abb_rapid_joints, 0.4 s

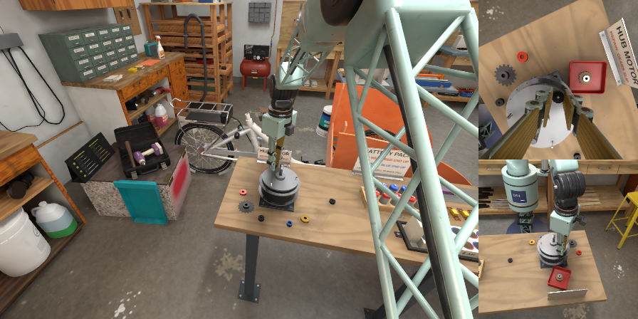R joints -25 43 88 0 49 -42, 812 367 145, 0 0 -100, 92 -38 0, 23. Torso joints 148. Base. Camera 61 241 732, 74 29 -60, 36 -93 0
MoveAbsJ [-25.2,43.4,87.6,-0.2,49.0,-42.2], vmax, fine, tool0;
g_MoveTo 22.6;
Set_torso [148.3];
Set_base [0.0,0.0,0.0];

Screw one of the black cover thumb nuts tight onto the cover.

MoveAbsJ [-25.2,43.4,87.5,-0.1,49.1,-4.4], vmax, fine, tool0;
g_MoveTo 0.0;
Set_base [0.0,0.1,0.0];
